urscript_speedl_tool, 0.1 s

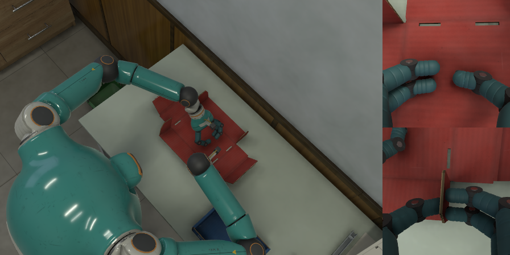R 124 1352 440, 18 95 27, 75 5 -66, 0, tips 0 -10 129, 12 6 131, -12 5 130. L 156 1392 563, 45 82 -36, -74 11 -67, 16, tips 0 16 130, 12 -15 130, -12 -18 130. Base. Camera 1401, 5 91 40, 100 -5 0

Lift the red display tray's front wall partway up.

speedl(in_tool([0.072, 0.007, 0.023, -0.06, -0.34, 0.17]), a=5) # right
rq_move(255) # right
set_thumb([0.000, 0.000, 0.000]) # right
set_index([0.000, 0.000, 0.000]) # right
set_middle([0.000, 0.000, 0.000]) # right
speedl(in_tool([0.006, 0.016, -0.002, 0.00, 0.00, 0.00]), a=5) # left
rq_move(208) # left
set_thumb([0.000, 0.000, 0.000]) # left
set_index([0.000, 0.000, 0.000]) # left
set_middle([0.000, 0.000, 0.000]) # left
set_base([0.000, 0.000, 0.00])
